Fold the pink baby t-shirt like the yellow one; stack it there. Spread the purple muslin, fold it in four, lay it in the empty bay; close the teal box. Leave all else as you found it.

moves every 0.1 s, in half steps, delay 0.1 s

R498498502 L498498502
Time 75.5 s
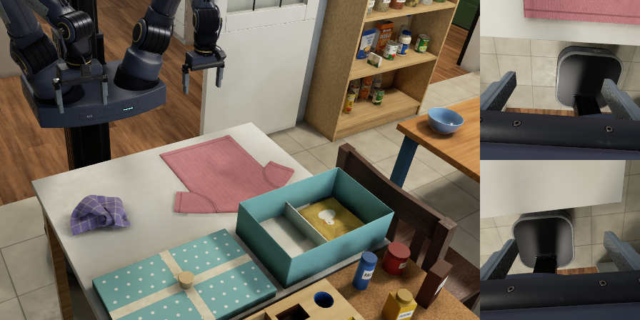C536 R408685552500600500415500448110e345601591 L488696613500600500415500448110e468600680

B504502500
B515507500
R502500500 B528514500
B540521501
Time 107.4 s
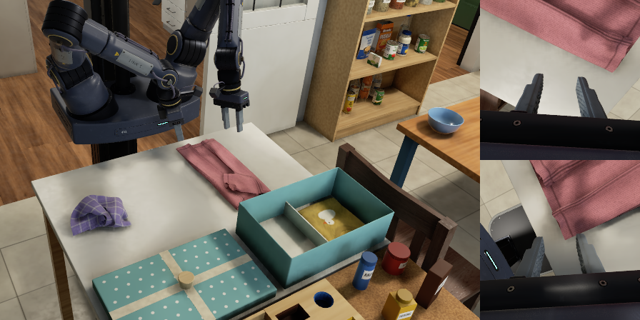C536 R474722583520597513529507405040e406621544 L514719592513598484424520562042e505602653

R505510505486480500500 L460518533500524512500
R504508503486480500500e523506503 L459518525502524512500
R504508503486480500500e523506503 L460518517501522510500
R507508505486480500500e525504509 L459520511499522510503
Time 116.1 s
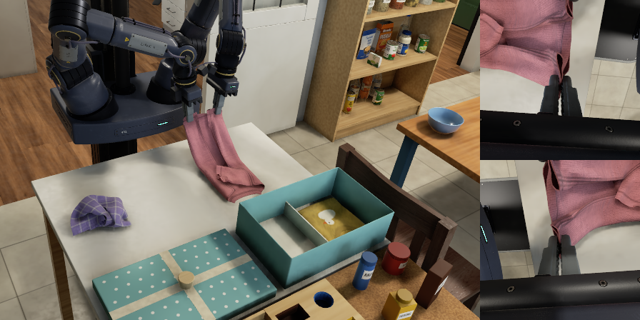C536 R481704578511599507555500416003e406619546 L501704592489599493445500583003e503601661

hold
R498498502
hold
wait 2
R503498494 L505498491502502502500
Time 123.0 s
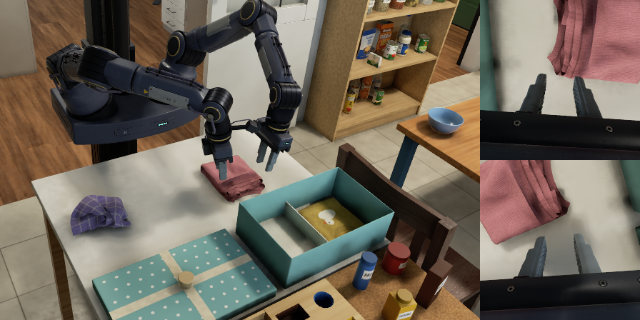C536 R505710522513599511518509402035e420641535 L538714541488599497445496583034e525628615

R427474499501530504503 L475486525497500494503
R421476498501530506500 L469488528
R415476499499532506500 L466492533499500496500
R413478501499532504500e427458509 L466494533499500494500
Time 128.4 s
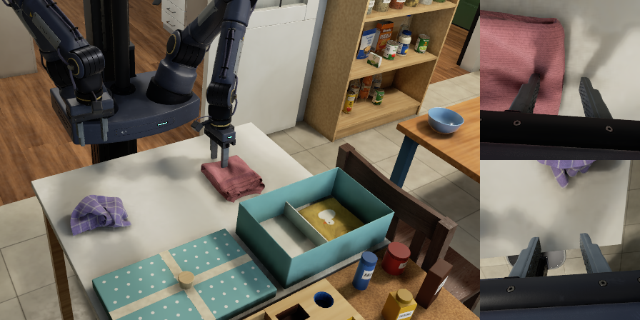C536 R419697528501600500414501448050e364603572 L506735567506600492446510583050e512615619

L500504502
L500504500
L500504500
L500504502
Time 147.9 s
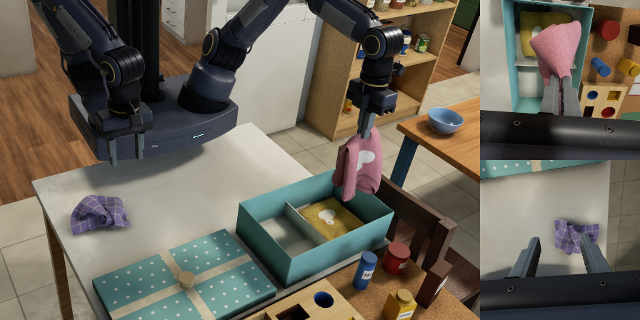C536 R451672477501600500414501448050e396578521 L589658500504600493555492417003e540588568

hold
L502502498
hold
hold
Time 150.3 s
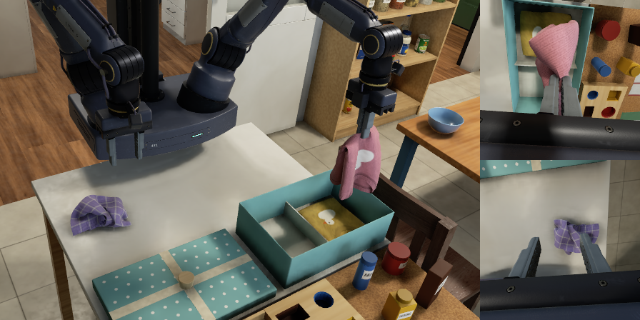C536 R451672477501600500414501448050e396578520 L589658500504600493555492417003e540588567

hold
hold
hold
hold
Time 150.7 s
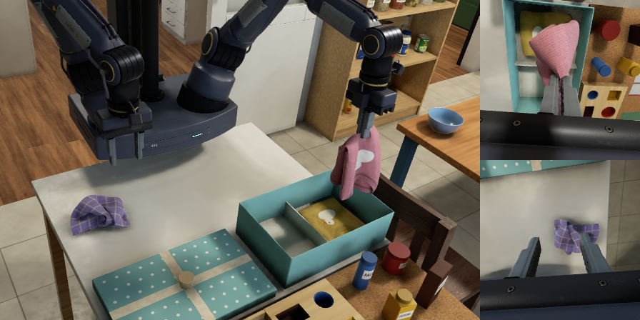C536 R451672477501600500414501448050e396578520 L589658500504600493555492417003e540588567

hold
hold
hold
L502500500
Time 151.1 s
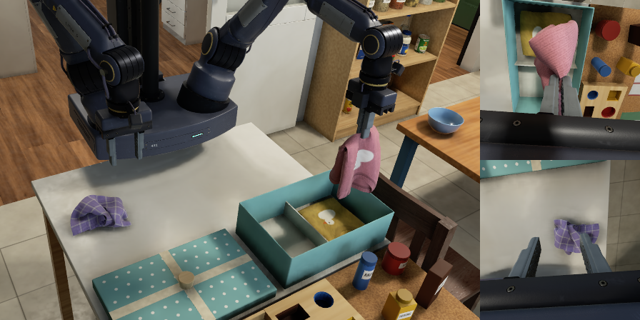C536 R451672477501600500414501448050e396578520 L589658500504600493555492417003e540588567

L503504496498500498500
L505506493
L505508491
L507512491498498498500
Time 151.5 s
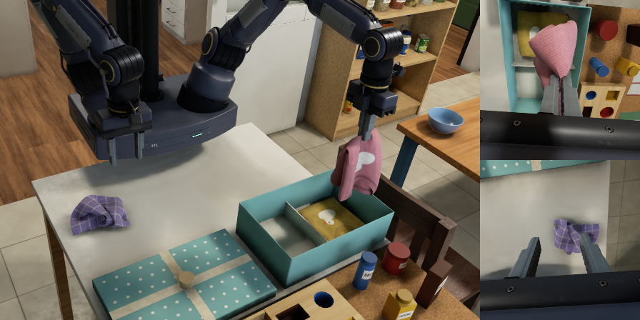C536 R451672477501600500414501448050e396578520 L590659498505600492555491417003e541589566

L507516491
L505520493
L505522491
L505526491498500498500
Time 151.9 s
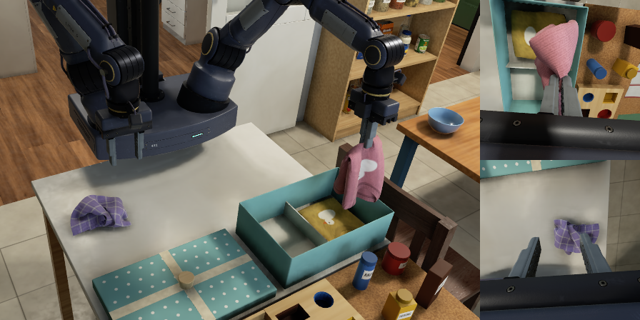C536 R451672477501600500414501448050e396578520 L592664496506599491555490417003e542591563

L505528491
L507532493
L507536491
L507536491498500498500
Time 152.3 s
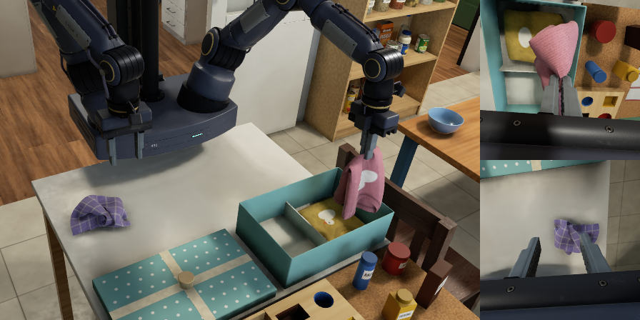C536 R451672477501600500414501448050e396578521 L594671494506599491555489417003e544594561

L505534491
L505532491
L507530491498500498500
L509528491
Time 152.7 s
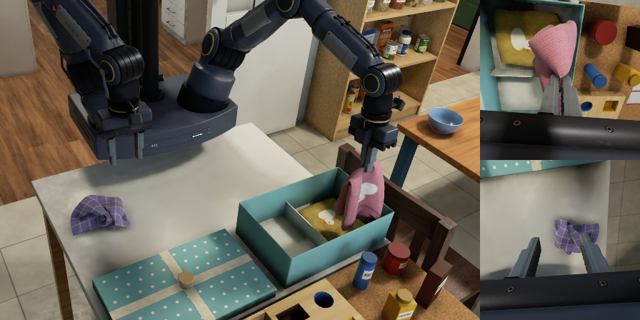C536 R451672477501600500414501448050e396578521 L595679491507599489555487417003e545598558

L509524489
L506522487498500500500
L507518489
L509514489498500498500
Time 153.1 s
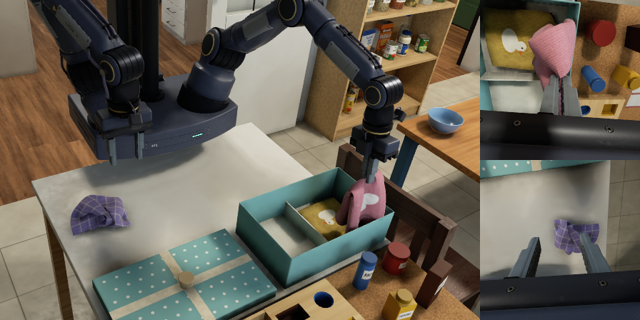C536 R451672477501600500414501448050e396578521 L597684488507599489554486417003e547602555

L509510489
L507506489
L505504491
L503502496
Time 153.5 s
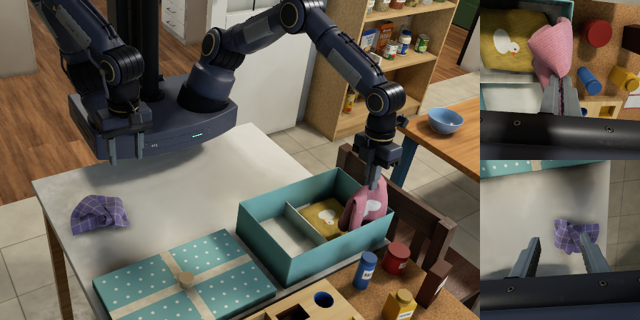C536 R451672477501600500414501448050e396578521 L599686486508599488554485417003e548605553

hold
hold
hold
hold
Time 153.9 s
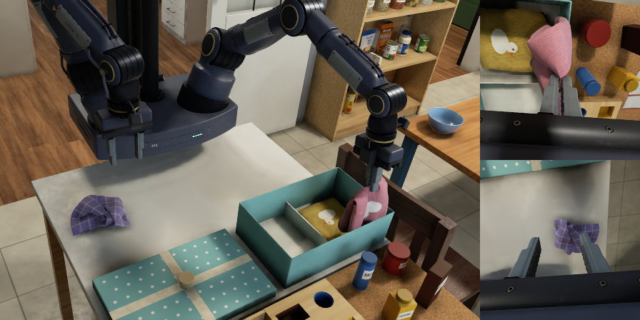C536 R451672477501600500414501448050e396578521 L599687486508599488554485417003e548605552

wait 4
L498504502498498498500
L500510502
L500516500
L500518500
L500520500
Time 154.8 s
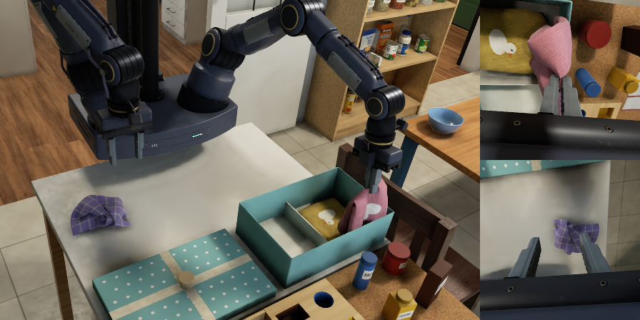C536 R451672477501600500414501448050e396578521 L599690485509599487555485418003e549606552

L500520500
L500522500
L500520500
L500518500
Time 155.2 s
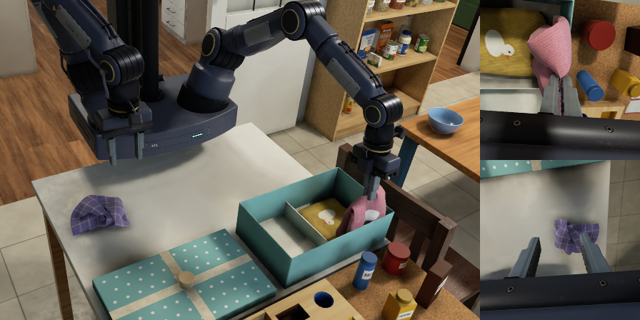C536 R451672477501600500414501448050e396578521 L599694485509599487555485418003e549608550

L500512502
L499508504
L495506507502500502500
L493506511
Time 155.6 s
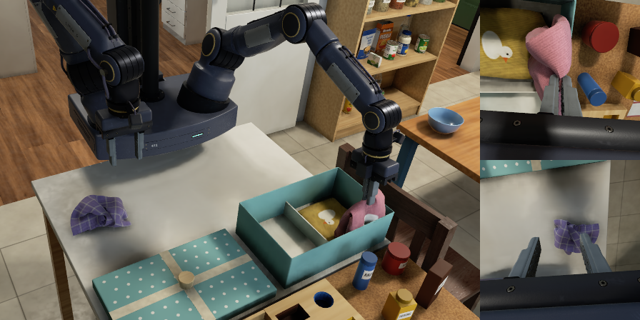C536 R451672477501600500414501448050e396578521 L599697485509599487555485418003e550609550

L494506513
L492506515
L488504516502500502500
L486506518
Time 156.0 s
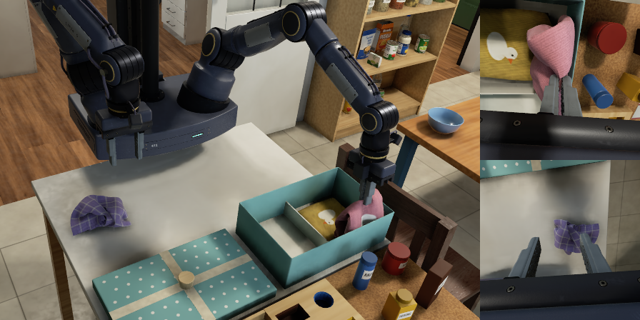C536 R451672477501600500414501448050e396578521 L598699488508599488555486418003e549608551

L487508522
L485508526
L483506526502500502500
L481508527
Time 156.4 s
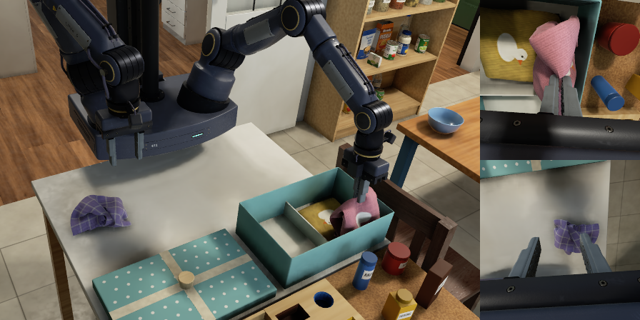C536 R451672477501600500414501448050e396578521 L595701492507599489555487417003e549604553

L482510529
L482510531
L480512531502498502500
L480512529
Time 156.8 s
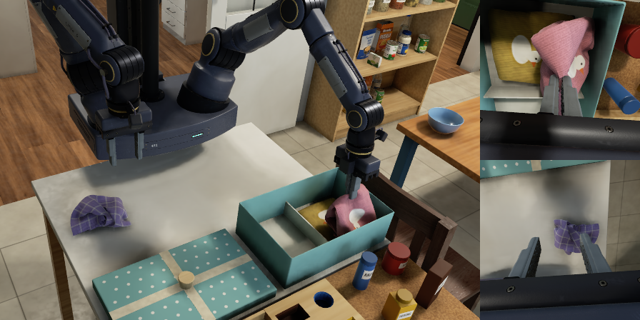C536 R451672477501600500414501448050e396578521 L591703498506599490555489417003e547601556

L480514531502500502500
L480514531
L482514531
L482516529502500500500
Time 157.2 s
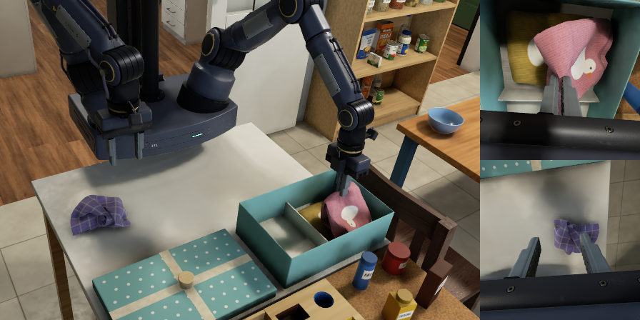C536 R451672477501600500414501448050e396578520 L587707504505600492555490417003e547598558

L483518526502500502500
L485516522
L487516522
L486516520502498502500
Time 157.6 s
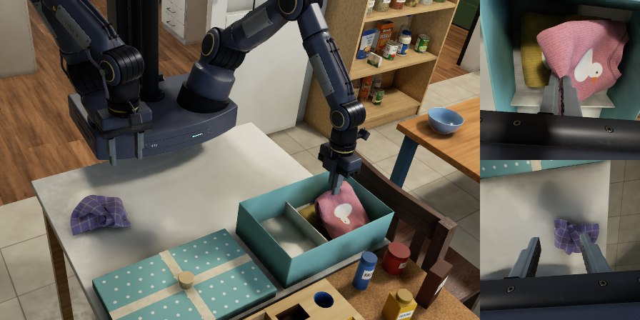C536 R451672477501600500414501448050e396578520 L583711510505600493555491417003e546597559

L488514518
L493508509
L497502504
hold
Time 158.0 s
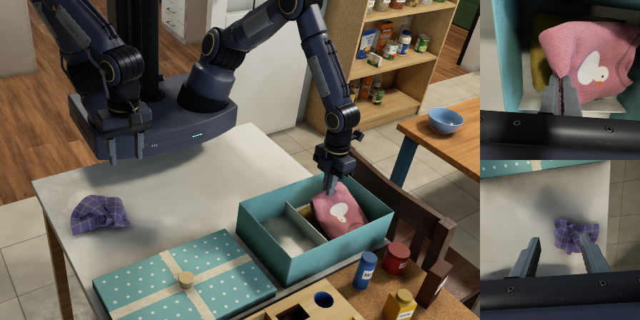C536 R451672477501600500414501448050e396578520 L581714512504600494556493417003e547598559

hold
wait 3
L497502506502502500500
L495504511
L493504511502500502500
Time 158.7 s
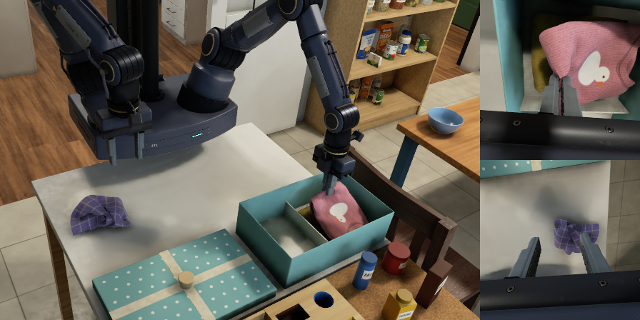C536 R451672477501600500414501448050e396578520 L581714513504600495555493417003e546598559

L493504509
L493506509
L495506511
L495506511502500502500
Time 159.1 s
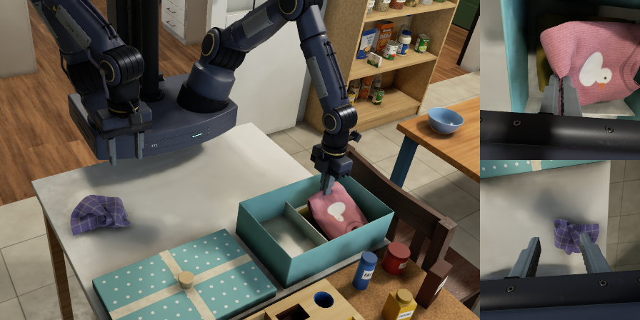C536 R451672477501600500414501448050e396578520 L580716515503600495555494417003e547598559

L495506509
L495506507
L495508509
L495508509
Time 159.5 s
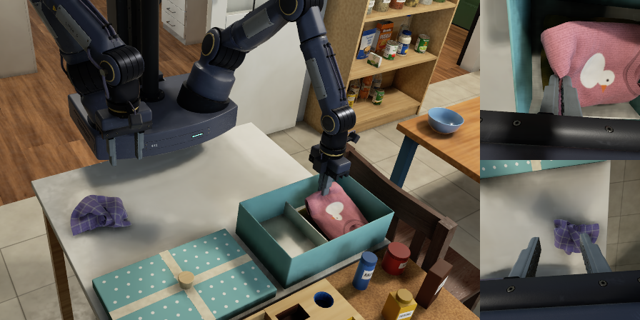C536 R451672477501600500414501448050e396578520 L579717516502600496555496417003e547598558

L495508507502500500500
L495508507
L495508507502500502500
L497510508
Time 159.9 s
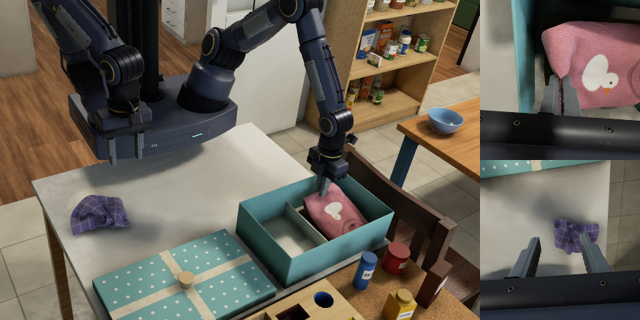C536 R451672477501600500414501448050e396578520 L578719518502600498555497416003e547599558

L497510506
L497508504
L497508504
L497510504
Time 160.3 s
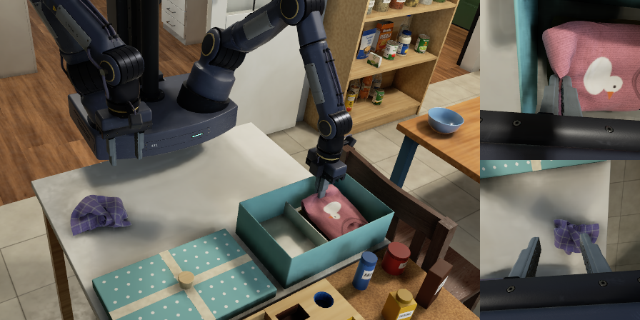C536 R451672477501600500414501448050e396578520 L578722518502600498555497416003e548600557

L497510504502500502500
L499510504
L498510502
L498510502
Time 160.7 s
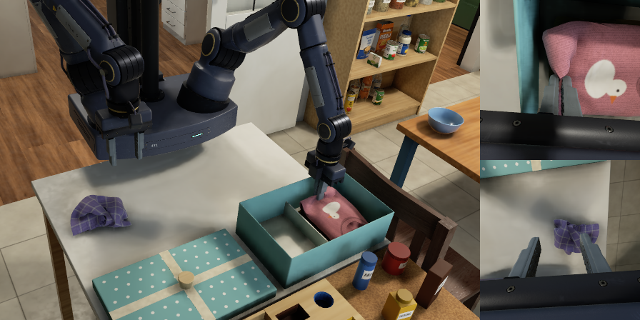C536 R451672477501600500414501448050e396578520 L577724519501600499555499416003e548602556

L499508504
L499510504502500502500
L498510502
L498506502
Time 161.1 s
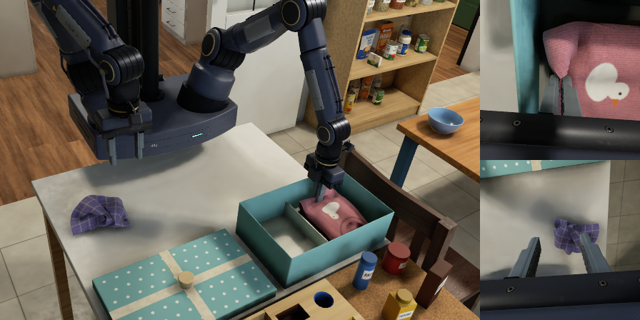C536 R451672477501600500414501448050e396578520 L577727519500600500555500416003e549604555

hold
hold
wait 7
L500500502500498500514
L500498502
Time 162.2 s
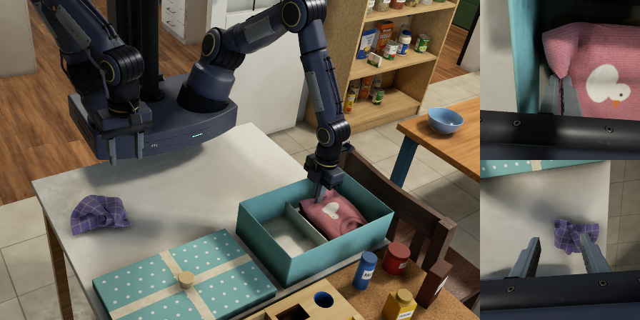C536 R451672477501600500414501448050e396578520 L577727519500600500555500416003e549604555

L498492502
L498486502
L500480502
L500472500
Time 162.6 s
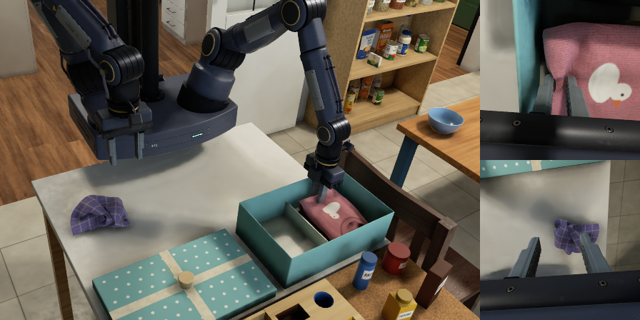C536 R451672477501600500414501448050e396578520 L577725519500600500555500417017e548602556

L500462500
L500452500
L502440498
L502436498500500500507e490470530
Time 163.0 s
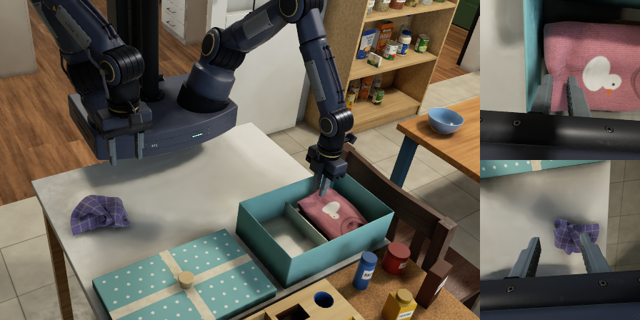C536 R451672477501600500414501448050e396578520 L577716519500600500555500417017e546596560

L502432498
L502432498500500500513
L500436498
L500442500500500500506
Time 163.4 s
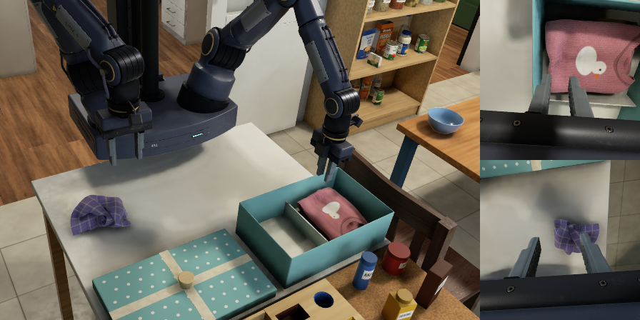C536 R451672477501600500414501448050e396578520 L578701518500600500555500417030e542590566

L500452502
L498464502
L498480502
hold
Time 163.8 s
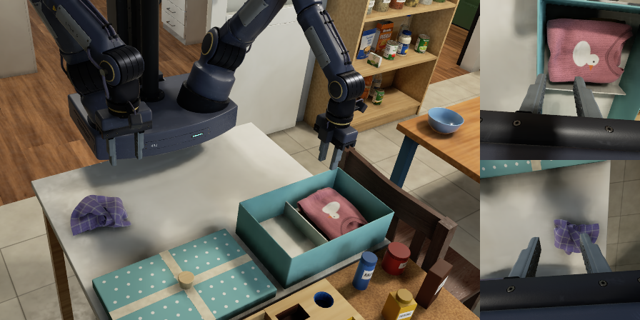C536 R451672477501600500414501448050e396578520 L578692518500600500555500417034e540587570

L500498502
hold
B499500500
B492500500
B480500500
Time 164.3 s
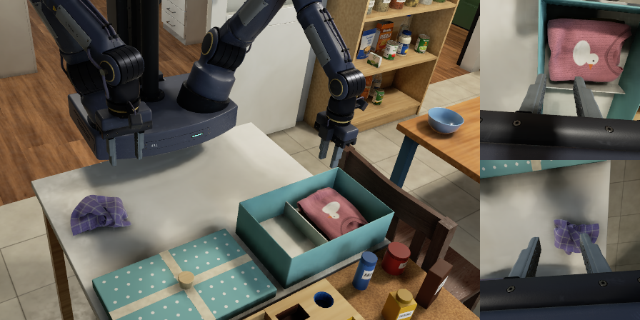C536 R451673477501600500414501448050e395578521 L578692518500600500555500417034e540587571

L497496504500500500500 B466500500
B455500500
B446500500
B442500500
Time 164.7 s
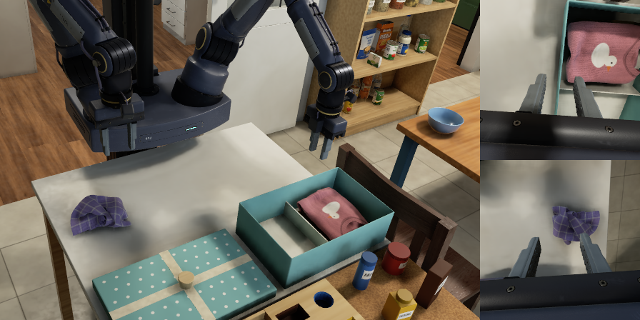C536 R442672491501600500414501448050e385578538 L569692532500600500555500417034e530586587

B439500500
B445500500
B450500500
B460500500
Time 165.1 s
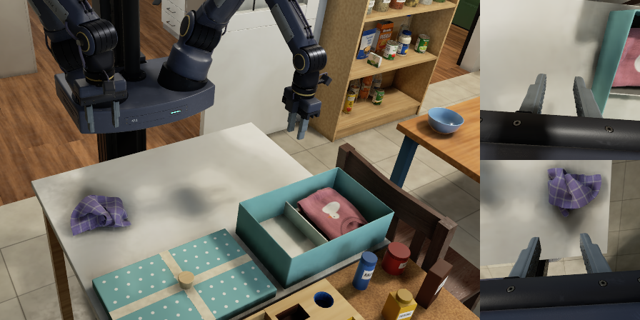C536 R429672513501600500414501448050e372578558 L556692554500600500555500417034e517587607

B473500500
B487500500
hold
hold
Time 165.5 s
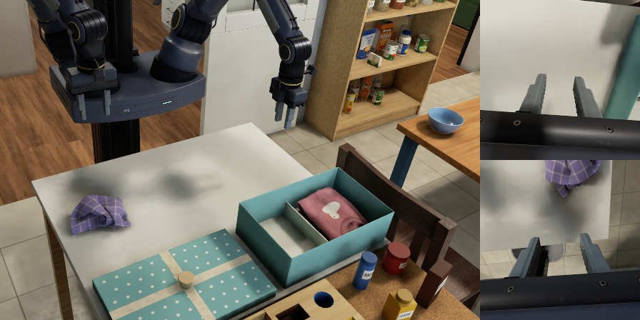C536 R424672522501600500414501448050e369578564 L550692563500600500555500417034e513587613

R497504480500494500500 B500500500
R493508463500488500500
R490516451500484500500
R491520443500482500500
